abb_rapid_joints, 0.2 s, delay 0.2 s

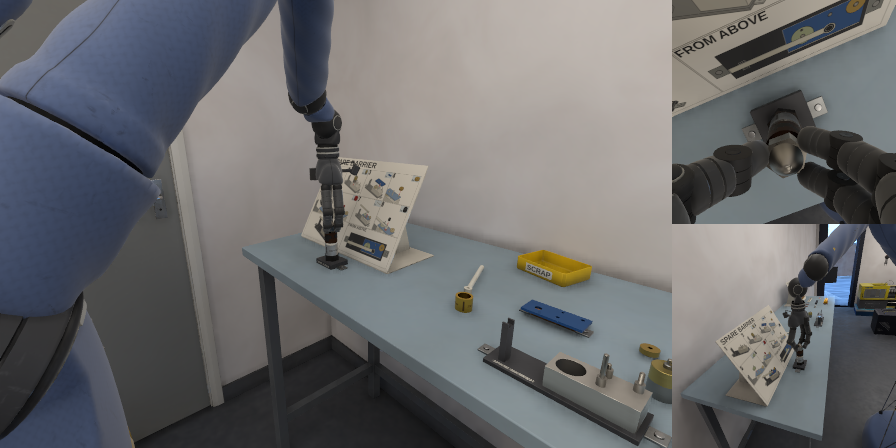R joints 140 -4 -136 96 -37 45 -49, 741 133 118, -1 -1 -100, -51 -86 1, 20, tips 0 -22 176, 15 19 177, -15 22 178. Torso joints 533. Base. Camera 141 -574 389, 63 72 -28, 74 -67 -3
MoveAbsJ [139.7,-3.6,-135.9,95.6,-36.6,45.5,-48.8], vmax, fine, tool0;
g_MoveTo 20.2;
Set_thumb [0.0,-22.0,176.4];
Set_index [15.2,19.4,177.0];
Set_middle [-15.2,21.9,178.1];
Set_torso [533.2];
Set_base [0.0,0.0,0.0];

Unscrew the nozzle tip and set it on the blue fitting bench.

MoveAbsJ [144.4,-7.8,-143.4,96.9,-23.0,47.2,-93.0], vmax, fine, tool0;
g_MoveTo 5.1;
Set_thumb [0.0,-6.7,170.4];
Set_index [15.2,13.2,174.9];
Set_middle [-15.2,10.4,174.8];
Set_base [0.1,-0.1,0.0];
